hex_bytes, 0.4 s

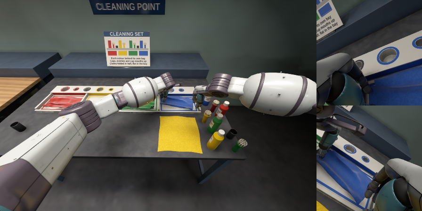R 246 510 516, 0 100 1, 1 -1 100, 24, tips 21 36 153, 30 80 154, 6 80 154. L 36 596 661, 1 100 -3, 29 -3 -96, 14, tips 21 -34 153, 23 -82 155, 8 -54 93. Base. Head 0 46. Camera 634, 0 72 70, 100 0 0

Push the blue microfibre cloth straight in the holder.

800800800800800800CBF8008008008008008008008008008007FF85E800800800E1C800800800800800800800800800800800800800800
